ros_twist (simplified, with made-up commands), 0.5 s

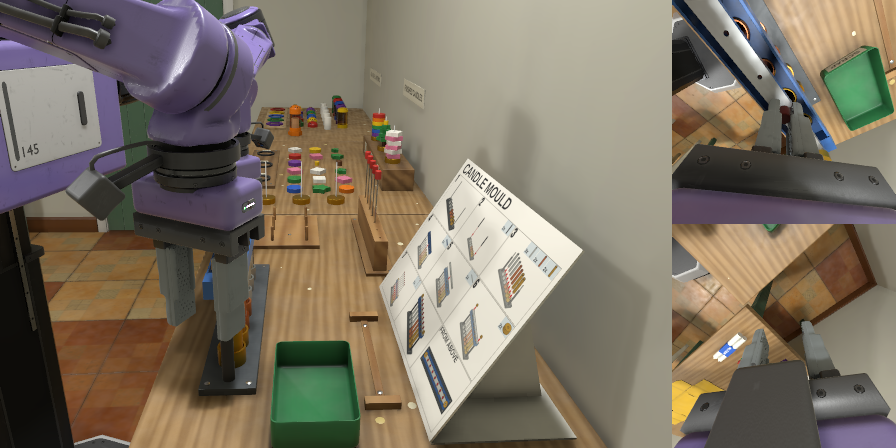R 601 -349 255, 0 0 -100, 99 -13 0, 42. L 466 -52 196, 0 -1 -100, 92 -39 1, 13. Base. Camera 826 -711 498, -27 90 -35, 95 30 2

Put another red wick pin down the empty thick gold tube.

right_twist: {linear: {x: 0.000, y: 0.000, z: 0.000}, angular: {x: 0.00, y: 0.00, z: 0.00}}
right_gripper: {position: 0.042}
left_twist: {linear: {x: 0.000, y: 0.000, z: 0.003}, angular: {x: 0.00, y: 0.00, z: 0.00}}
left_gripper: {position: 0.028}
cmd_vel: {linear: {x: 0.000, y: 0.000}, angular: {z: 0.000}}
